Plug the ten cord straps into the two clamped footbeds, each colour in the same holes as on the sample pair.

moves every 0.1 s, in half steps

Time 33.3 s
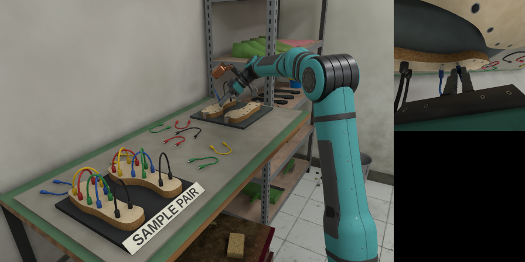C523 R523608578428569504494500400011

R511498497
R508500497
R503500497500500500500
R499500499
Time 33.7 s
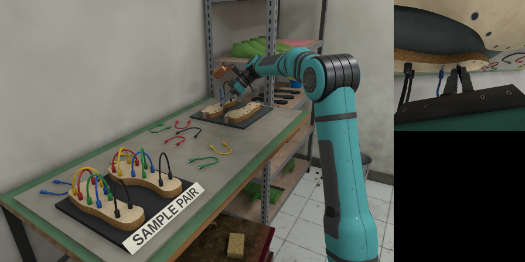C523 R524608578428569504494500400011

R496502499
hold
hold
hold
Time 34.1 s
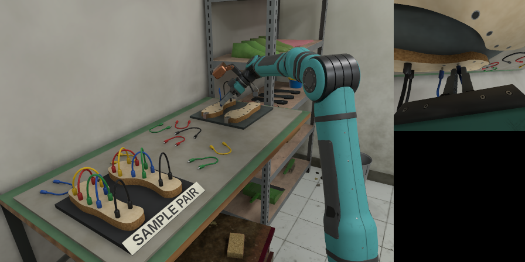C523 R524609578428569504494500400011

R498500496501500499490
R499502499500500497500
R497508497
R497514497
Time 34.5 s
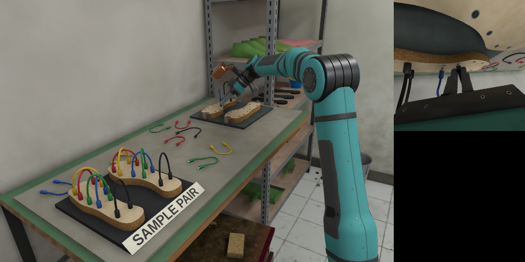C523 R524609578429570504494500400010

R496522499500500497500
R494526497500500494500
R493526499498500493500
R491524497498500493500
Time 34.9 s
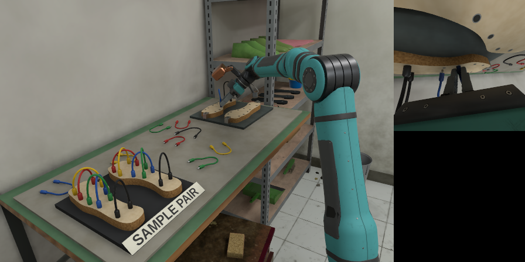C523 R524610578429571505494501400010

hold
R493522499
R496514499500498500500
R499504499500498503500
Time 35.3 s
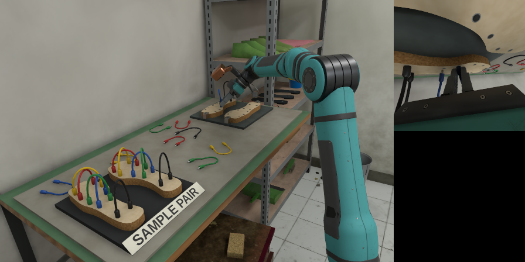C523 R524610578430571504494500400010

R499504499500500503500
hold
R497502497
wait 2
R500498497
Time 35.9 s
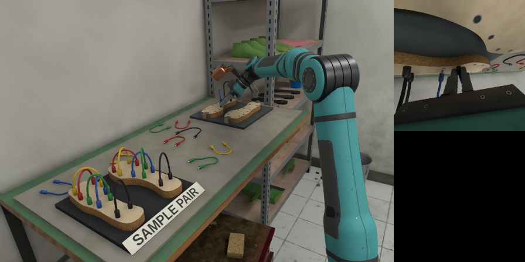C523 R524610578429570504495500400010

R500496497
R500494497
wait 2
R500494497501500501512
hold
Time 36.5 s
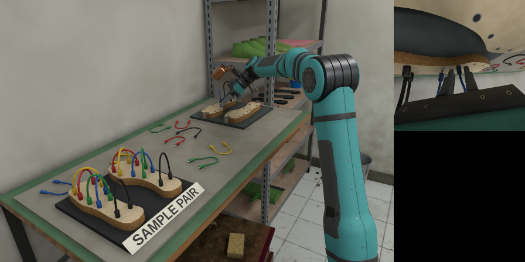C523 R524610578429570504495500400022

hold
hold
R504494498
R510490498
R517482500497504500500
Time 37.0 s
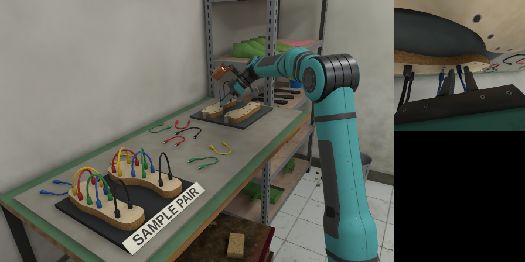C523 R524610578429570504495500400022

R526474502496512499500
R528472508493524499500
R527474512489536497500
R520482514484548499500
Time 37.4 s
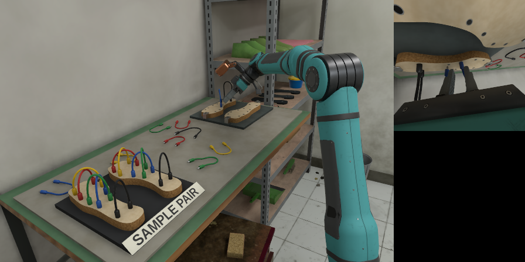C523 R529606579430571510482496402022

R513488512480556500500
R507492510480562503500
R504496510479564505500
R502496510482564507500
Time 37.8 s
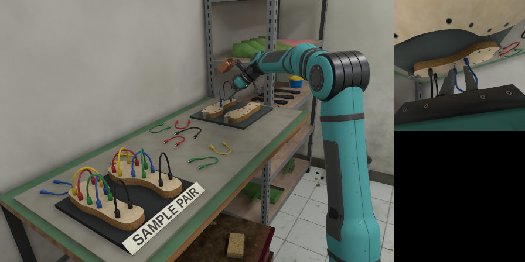C523 R531605582435572524449483415022

R499496510482564510500
R493496513483562512500
R485496516486556512500
R476496519490546510500
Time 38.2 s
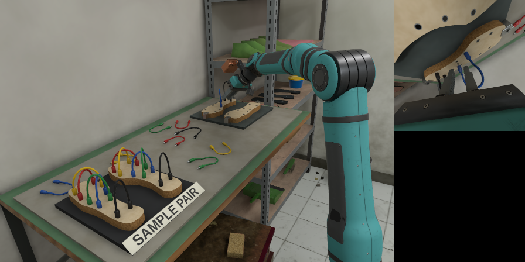C523 R530605584442572539424471442022

R475498518493534507500
R481500515496520504500
R489500506499510501500
R496498502
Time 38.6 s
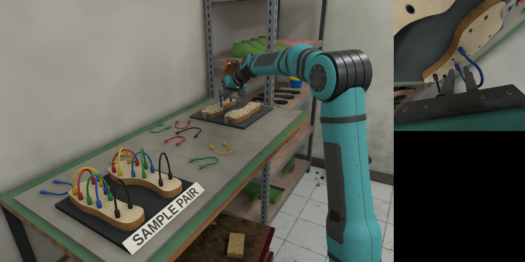C523 R526605588447571545417466456022

R499496499
hold
hold
hold
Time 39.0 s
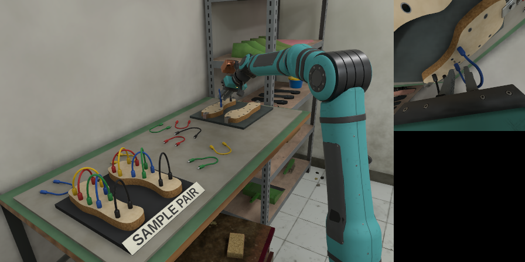C523 R526605588447571546417466456022

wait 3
R503502497
R504508498
R506512500
R504514501
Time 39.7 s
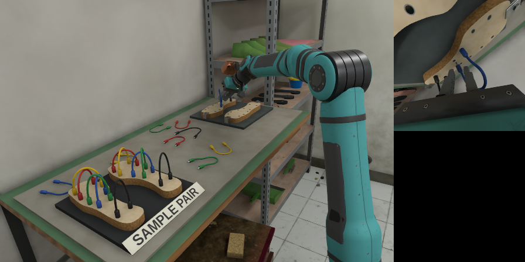C523 R526607588447571546417466456022

R503510500
R501506499
hold
R500498497
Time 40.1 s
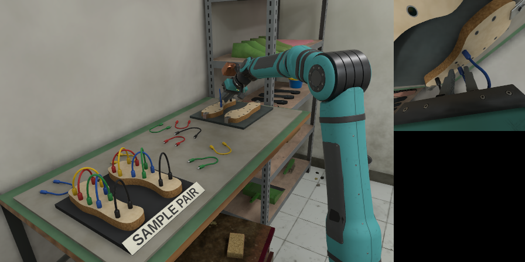C523 R527609588447571546417466456022

hold
hold
hold
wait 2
R500496497501500501478
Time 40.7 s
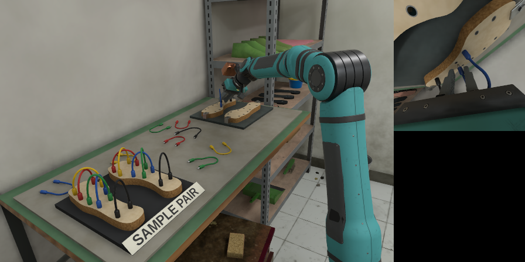C523 R527609588447571546417466456022

hold
hold
R501496499500500500500
R500494497501500499500
R499490499506500497500
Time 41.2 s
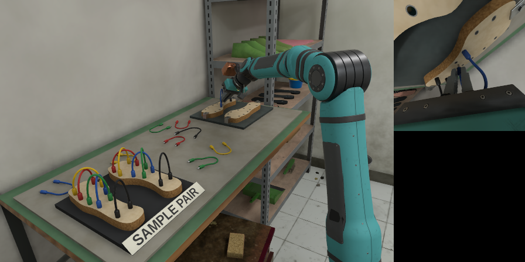C523 R527609588447571546417466456010

R493488499514500494500
R489490500524500490500
R484492502531500485500
R483494503538500484500
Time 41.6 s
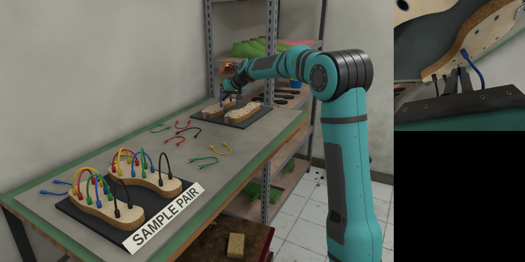C523 R525607589451568554415476452010

R482494502539500485500
R482492502538500486500
R486492500532500489500
R489494500522500494500
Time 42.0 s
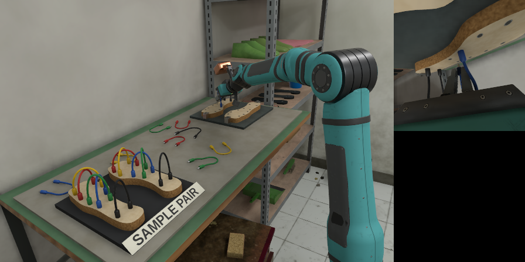C523 R522607590456558568414495449010

R496494499514500497500
R499496499
hold
hold
